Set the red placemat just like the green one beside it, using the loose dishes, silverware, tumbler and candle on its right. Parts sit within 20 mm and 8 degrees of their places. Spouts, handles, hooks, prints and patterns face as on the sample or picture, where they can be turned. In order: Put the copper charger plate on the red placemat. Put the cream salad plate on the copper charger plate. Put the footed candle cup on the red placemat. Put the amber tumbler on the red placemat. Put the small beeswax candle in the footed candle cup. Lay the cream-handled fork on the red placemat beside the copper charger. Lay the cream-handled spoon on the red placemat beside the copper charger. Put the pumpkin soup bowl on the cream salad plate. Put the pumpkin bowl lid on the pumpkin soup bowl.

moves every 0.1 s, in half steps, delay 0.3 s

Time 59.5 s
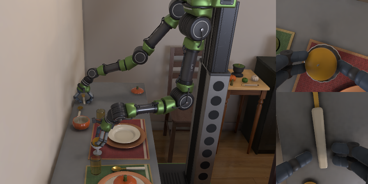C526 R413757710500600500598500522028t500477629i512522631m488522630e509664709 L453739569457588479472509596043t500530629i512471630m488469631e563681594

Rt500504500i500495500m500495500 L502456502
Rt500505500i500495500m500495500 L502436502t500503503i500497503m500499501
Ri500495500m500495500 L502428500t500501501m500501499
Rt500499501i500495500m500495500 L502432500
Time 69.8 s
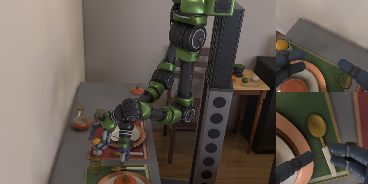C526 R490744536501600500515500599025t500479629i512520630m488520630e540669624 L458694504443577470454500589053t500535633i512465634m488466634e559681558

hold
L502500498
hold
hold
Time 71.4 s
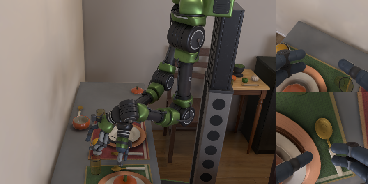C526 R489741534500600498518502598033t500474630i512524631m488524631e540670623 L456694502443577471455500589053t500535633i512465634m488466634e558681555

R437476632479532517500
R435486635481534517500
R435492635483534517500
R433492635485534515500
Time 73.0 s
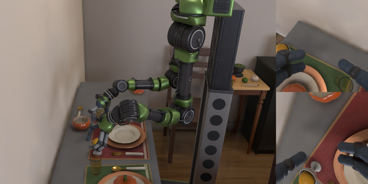C526 R447728609466593484570536561050t500466631i512533632m488533632e560681658 L456694502442576471455500589053t500535633i512465634m488466634e558681555

R429492633505534482500
R429492633503534480500
R429498633503534478500
R431506631501534476500
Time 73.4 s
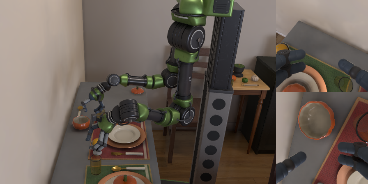C526 R436727630469595492582531548050t500466631i512533632m488533632e553681658 L456694502443576471455500589053t500535633i512465634m488466634e558681555

R433528623501532474500
R439548612501532474500
R455568584501530476500
R470578557499526478500
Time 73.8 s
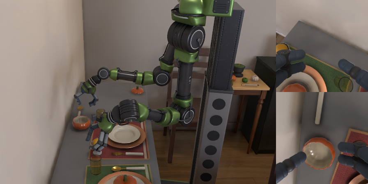C526 R424727651480598498593520532050t500466631i512533632m488533632e539678660 L456694502443576471455500589053t500535633i512465634m488466634e558681555

R485576531499520482500
R493564514501516486500
R500542506500510492500
hold
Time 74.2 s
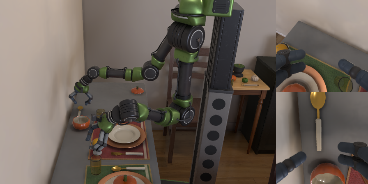C526 R416736666494600500599506516050t500466631i512533632m488533632e523671663 L456694502443576471455500589053t500535633i512465634m488466634e558681555

hold
hold
hold
R502514496
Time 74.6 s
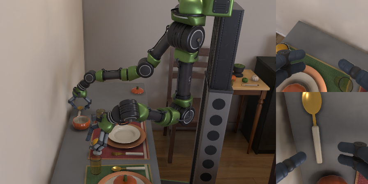C526 R415745668500600500600500509050t500466631i512533632m488533632e517668664 L456694502443576471455500589053t500535633i512465634m488466634e558681555

R502532494
R502546494
R500552498
R500546500
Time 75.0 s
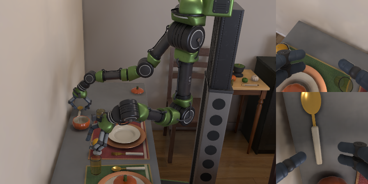C526 R415746668500600500600500509050t500466631i512533632m488533632e516668664 L456694502443576471455500589053t500535633i512465634m488466634e558681555

R504536500
R512520500
R524510501
R536504503
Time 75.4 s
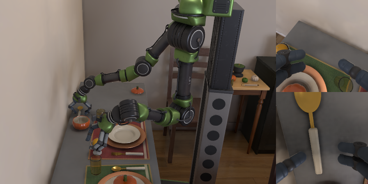C526 R415754667500600500600500509050t500466631i512533632m488533632e513666664 L456694502443576471455500589053t500535633i512465634m488466634e558681555

R538498504
R532490503
R518480503
R504472502
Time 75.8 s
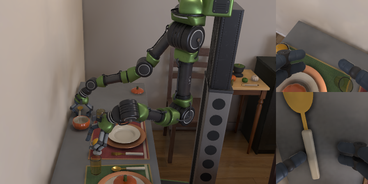C526 R418756667500600500600500509050t500466631i512533632m488533632e515667664 L456694502443576471455500589053t500535633i512465634m488466634e558681555

R494468500
R488466500
R486466499
R490474500
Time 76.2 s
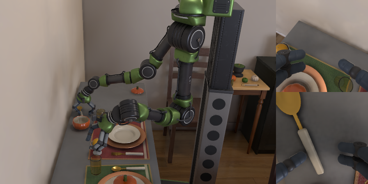C526 R421753668500600500600500509050t500466631i512533632m488533632e521670663 L456694502443576471455500589053t500535633i512465634m488466634e558681555

hold
hold
hold
hold
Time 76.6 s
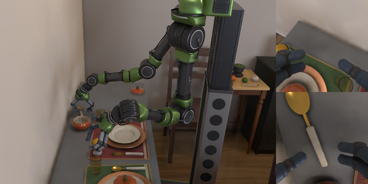C526 R419749667500600500600500509050t500466631i512533632m488533632e520670663 L456694502443576471455500589053t500535633i512465634m488466634e558681555

R498496496500492500500t500504499i500496498m500496498
R496492494500482500500t500505499i500495498
R494488490500472500500m500496499
R494484490500468500500t500506500i500495500m500495500
R494484490500470500500t500505500i500495500m500495500
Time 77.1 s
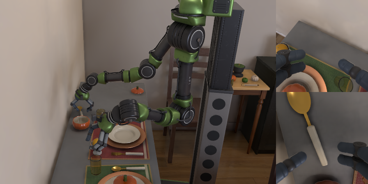C526 R418748667500600500599500511047t500468630i512531631m488531632e520670663 L456694502443576471455500589053t500535633i512465634m488466634e558681555

R494486492500476500500t500502499i500499500m500499499
R496492494500484500500t500504498i500497499m500497499
Rt500502500i500499500m500499500
R502498500t500504499i500497499m500497499
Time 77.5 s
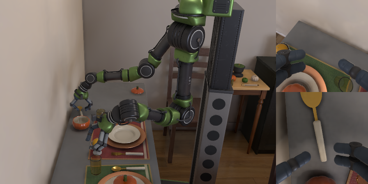C526 R417746665500600500596500527035t500474630i512526631m488526631e518669664 L456694502443576471455500589053t500535633i512465634m488466634e558681555

Rt500505498i500496499m500496499
Rt500498500i500500501m500499500
Rt500497501i500501501
hold
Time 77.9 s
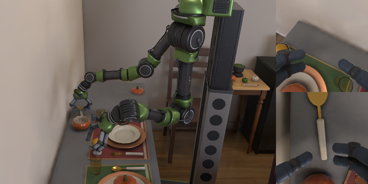C526 R417746665500600500595500532030t500477629i512524630m488524630e517668664 L456694502443576471455500589053t500535633i512465634m488466634e558681555

R502502500
R504518500
R504534500
R504548500498500500500
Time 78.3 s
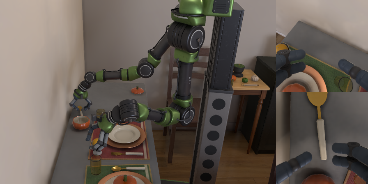C526 R417746665500600500595500532031t500475629i512524631m488523630e517668664 L456694502443576471455500589053t500535633i512465634m488466634e558681555

R504552500
R502544502
R502534502
R502520500
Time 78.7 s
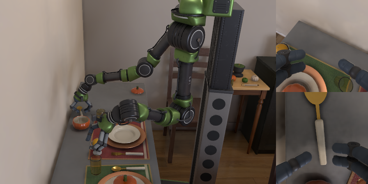C526 R417751665500600500595500532032t500475629i512524631m488523630e516667664 L456694502443576471455500589053t500535633i512465634m488466634e558681555

hold
hold
hold
R504500500
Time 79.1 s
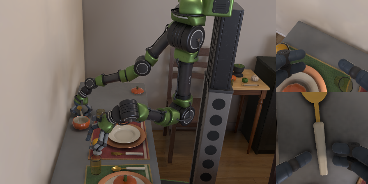C526 R417757665500600500595500532032t500475629i512524631m488523630e513665665 L456694502443576471455500589053t500535633i512465634m488466634e558681555

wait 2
Rt500504501i500496500m500496501
Ri500495500
Rt500505500i500495500m500495500
Rt500505500i500495500m500495500
Rt500505500i500495500m500495500
Rt500505500i500495500m500495500
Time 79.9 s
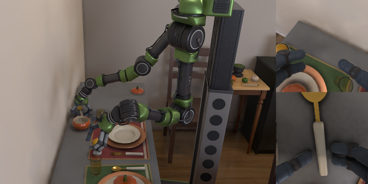C526 R417757665500600499595500532027t500477630i512522631m488521631e513665665 L456694502443576471455500589053t500535633i512465634m488466634e558681555

Rt500505500i500495500m500495500
Rt500505500i500495500m500495500
Rt500500501i500495500m500495500
Rt500501499i500499499m500499499
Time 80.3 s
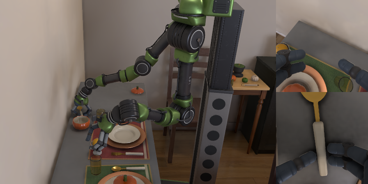C526 R417757665500600499595500532016t500483629i512516631m488516631e513665665 L456694502443576471455500589053t500535633i512465634m488466634e558681555

Rt500503498i500498498m500497498
Rt500507496i500496497m500496497
hold
Rm500495497
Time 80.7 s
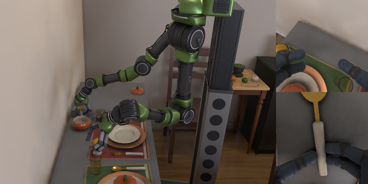C526 R417757665500600499595500532012t500485629i512513631m488513631e513665665 L456694502442576471455500589053t500535633i512465634m488466634e558681555

Ri500495498
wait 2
R502480500500496500500 L497506524500504500500t500508511i500492511m500491511
R504458500500492500500 L490514550500510500500t500513512i500487512m500487512
R510424502500482500500 L483526585500518500500t500522510i500477510m500476510
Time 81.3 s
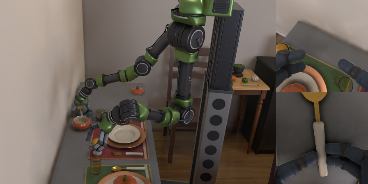C526 R417757665500600499595500532010t500486628i512513630m488513630e513665665 L456694502443576471455500589053t500535633i512465634m488466634e558681555

R522396503500470500500 L478534611500524500500t500525504i500478504m500478504
R544382498500462500500 L473540629500528500500t500521502i500481502m500481502
R568380491500456500500 L470540639500528500500t500515500i500485500m500486500
R597398482500454500500 L470542641502530500500t500508500
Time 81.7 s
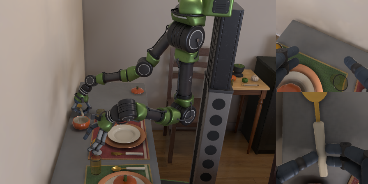C526 R418750665500600500593500537010t500486628i512513630m488513630e515667665 L454697510441577474460500592087t500552645i512448646m488448646e560681556

R619422477500452500500 L470544641502530500500m500496500
R635452471500452500500 L468544641502530502500
R645476468500452498500 L468544643502530502500
R649492466500452498500 L468544643502530502500
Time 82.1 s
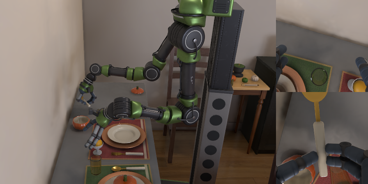C526 R428733664500600500582500557010t500486628i512513630m488513630e527673665 L448703532438577483474501597124t500571645i512430646m488430647e565681556

R651502466500452498500 L468544643502530500500
R651506466498450498500 L468544641500530500500
R651508468498450498500 L466542641500532500500
R651510468498450498500 L468542643502532500500
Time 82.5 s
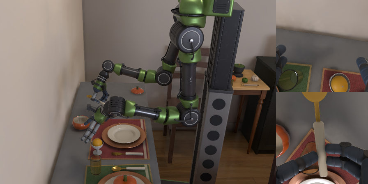C526 R451728659500600500565500576010t500486628i512513630m488513630e545679663 L443710554436576493490500599126t500572646i512429646m488429647e565681553

R649516468500452498500 L466542643502532500500
R645528470500452498500 L466542643502530500500
R635542471500452498500 L466544641502530500500
R613560479500456500500 L466542641502530500500
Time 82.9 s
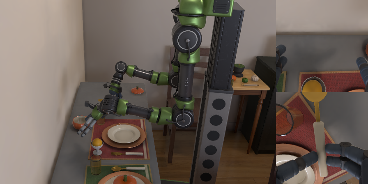C526 R474729654500600500542500591010t500486628i512513630m488513630e565682660 L437717577436577504507501600126t500572646i512429646m488429647e559681550

R589574486498460500500 L466542641502530500500
R558578494498466500500 L466542641500530500500
R534576499498472498500 L469542637500530500500
R518562503500478498500 L471538627502528500500
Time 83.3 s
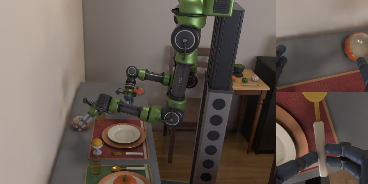C526 R494736650500600501518499598010t500486628i512513630m488513630e582680659 L431724599437577514522500597126t500572646i512429646m488429647e548681552

R508548502500484500500 L476532611502524500500
R504530502500490500500 L480524589502520500500
L485518567500514500500
L492510542500510500500
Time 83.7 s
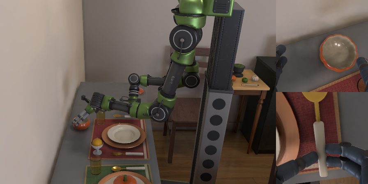C526 R500748650501600500502500600010t500486628i512513630m488513630e585679658 L426731621440577524537500593126t500572646i512429646m488429647e534679558

hold
hold
hold
hold
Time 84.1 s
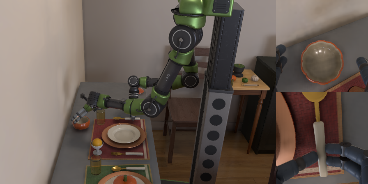C526 R500751651501600500499500600010t500486628i512513630m488513630e584680658 L423734632442577528544500590126t500572646i512429646m488429647e525676564

hold
hold
L500498498
R500500498 L500498496
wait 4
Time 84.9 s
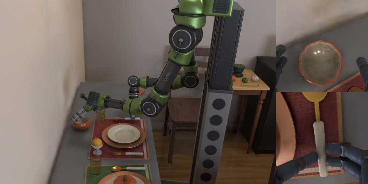C526 R500751651501600500499500600010t500486628i512513630m488513630e584680658 L423734632443577529545500589126t500572646i512429646m488429647e524676564

R502506498t500505498i500494497m500495498 L502514500
R502514498 L502528502
R502522498 L502542502
R502522500 L502548500
R502520500 L502548500
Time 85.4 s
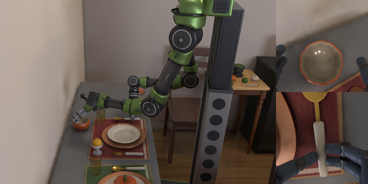C526 R500751650501600500499500600010t500486628i512513630m488513630e584680658 L423735632443577529545500589126t500572646i512429646m488429647e524676564

R500514500 L502542498500498500500
L502532498
R502504498 L502524498
L502514500
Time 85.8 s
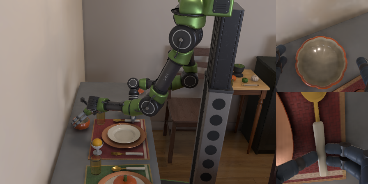C526 R500755650501600500499500600010t500486629i512512630m488513630e583680658 L423742632443577529545500589126t500572646i512429646m488429647e522675565

hold
hold
L502500498
hold
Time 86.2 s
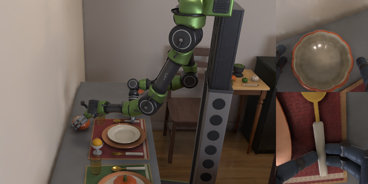C526 R500756650501600500499500600010t500486629i512512630m488513630e583680658 L423747632442577528544500590126t500572646i512429646m488429647e521675566

hold
R502498500t500503499i500497499m500498499 Lt500495500i500506500m500504500
Rt500501500i500499500m500499500
R502496500t500498500i500502500m500502500 Lt500495500i500505500m500504500
R502492500t500497500i500503500m500503500 Lt500496500i500505500m500504500
R502480500t500496499i500504499m500504499 Lt500495500i500505500m500504500
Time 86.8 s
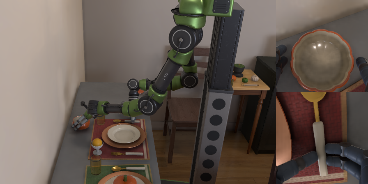C526 R500756650501600500499500600010t500485629i512513631m488513631e583680658 L423747632442577528544500590121t500570646i512432647m488431647e521675566

R500466500t500494500i500506500m500506500 Li500505500m500504500
R500452498t500496500m500505500 Lt500496500i500505500m500504500
R500446498 Lt500496500i500505500m500504500
R502450498 Lt500496500i500505500
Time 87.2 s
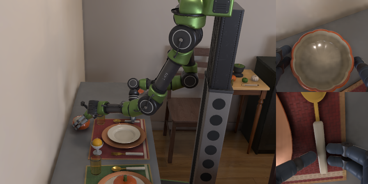C526 R500754650501600500499500600017t500482629i512516630m488516630e583680658 L423747632442577528544500590109t500564646i512439647m488437647e521675566

R502458500 Lt500496500i500505500m500504500
Lt500496500i500505500
R502486500 Lt500501500i500501500m500504500
Lm500504500
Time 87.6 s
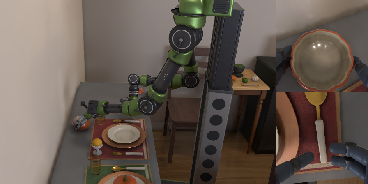C526 R500747650501600500499500600024t500479629i512520631m488520631e585680658 L423747632442577528544500590100t500559646i512443646m488441647e521675566

Lt500497501i500503501m500501500
Lt500491501i500506501m500502501
Lt500486501i500509501m500505501
R494498510502502504500t500496501i500504500m500504500 L502488500t500486501i500510501m500508501
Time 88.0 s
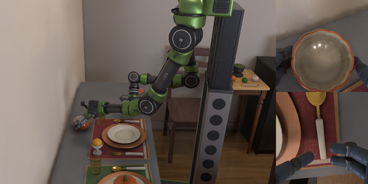C526 R500744650501600500499500600025t500479629i512520631m488520631e585679658 L423747632442577528544500590099t500560646i512445647m488443647e521675566

R483494529502506510500 L502472500t500488501i500511501
R468490559501512518500t500497500 L504442498
R453488586503520526500 L506410498
R446486610507524532500 L520386493
R445484626511528534500 L541376486
R451484636513530533500 L569384475500498500500
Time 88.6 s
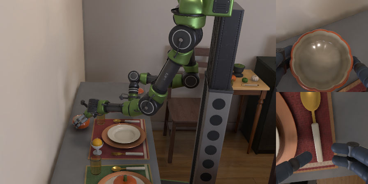C526 R498744654497600500502500600031t500475630i512523631m488524631e585680657 L423744632443577528544500590096t500557646i512444647m488443647e522675565

R458484640515530529500 L596404464
R470484643515530523500 L618432455
R480484645517530519500 L632458451
R492484648515530515500 L638478449500498500500
